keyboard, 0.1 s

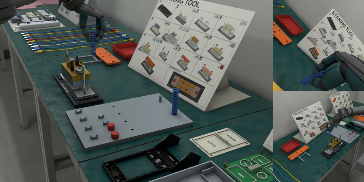R -131 270 962, 0 100 0, 90 0 45, 8, tips 13 27 104, 18 48 105, 4 49 105. Base. Camera 434, 0 42 91, 100 -1 0

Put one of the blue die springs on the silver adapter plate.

> a19 r2 w12 x8
